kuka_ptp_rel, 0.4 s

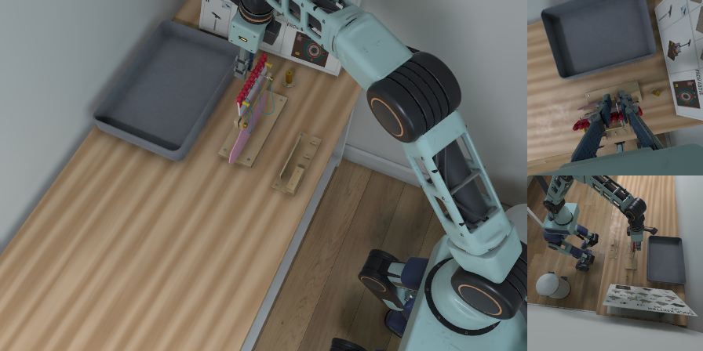R joints 14 37 -18 67 18 68 146, 620 -246 980, 20 0 -98, 2 -100 0, 19. Torso joints 254. Base. Camera 262 346 1825, 22 -39 -89, -90 -44 -3

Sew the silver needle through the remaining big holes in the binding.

GRIP(0.0)
